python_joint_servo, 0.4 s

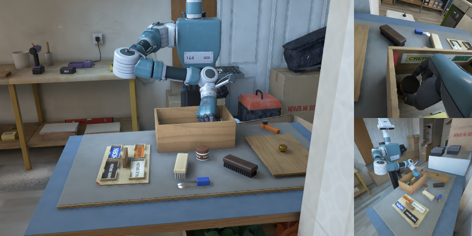R joints 80 20 -103 114 -149 85 -49, 503 79 54, 17 30 -94, 93 -38 5, 23, tips 16 20 124, 15 71 125, 7 45 62, -10 43 56, -22 41 51. Torso joints 713. Base. Camera 1640 -23 557, -93 -4 -36, -3 100 -2
arm.servo_j([1.404, 0.355, -1.801, 1.990, -2.604, 1.491, -0.856])
arm.gripper.move(0.023)
arm.move_thumb(0.016, 0.020, 0.124)
arm.move_index(0.015, 0.071, 0.125)
arm.move_middle(0.007, 0.045, 0.062)
arm.move_ring(-0.010, 0.043, 0.056)
arm.move_little(-0.022, 0.041, 0.051)
torso.move(0.713)
base.move(0.000, 0.000, 0.000)

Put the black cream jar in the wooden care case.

arm.servo_j([1.405, 0.354, -1.801, 1.989, -2.600, 1.492, -0.857])
arm.gripper.move(0.024)
arm.move_thumb(0.015, 0.019, 0.124)
arm.move_index(0.015, 0.072, 0.125)
arm.move_middle(0.007, 0.045, 0.063)
arm.move_little(-0.021, 0.041, 0.052)
